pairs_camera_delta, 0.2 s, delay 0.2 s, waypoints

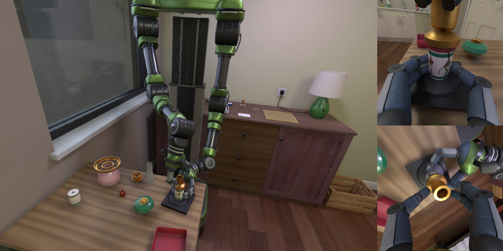R -38 226 790, 12 80 59, 61 -53 59, 39, tips 0 -29 145, 12 28 147, -12 27 146. L -42 305 831, -33 51 -80, -95 -17 28, 33, tips 0 24 144, 12 -26 146, -12 -25 146. Base. Camera 1420, 6 -91 -41

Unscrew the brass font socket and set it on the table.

R: position x=-1 y=+1 z=+0 rotation rx=-3.0 ry=+48.5 rz=+22.2 grip=+3 thumb thumb_x=+0 thumb_y=-1 thumb_z=+1 index index_x=+0 index_y=+1 index_z=+0 middle middle_x=+0 middle_y=+1 middle_z=+0 | L: position x=+0 y=+7 z=+5 rotation rx=+1.1 ry=-0.1 rz=+0.1 grip=-15 thumb thumb_x=+0 thumb_y=-23 thumb_z=-9 index index_x=+0 index_y=+21 index_z=-6 middle middle_x=+0 middle_y=+20 middle_z=-7 | base forward=+0 left=-1 turn_left=+0.0
